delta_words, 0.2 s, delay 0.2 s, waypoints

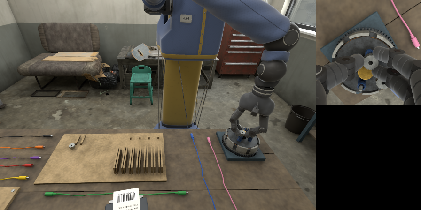R 357 461 486, -3 100 -2, -81 -1 58, 11, tips 0 -17 176, 15 16 178, -15 16 177. Base. Camera 579, 1 57 82, 100 -1 0

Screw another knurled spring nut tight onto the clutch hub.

R left 4 near 2 cw 48 close 11t500507498i500494498m500497499 B500500500
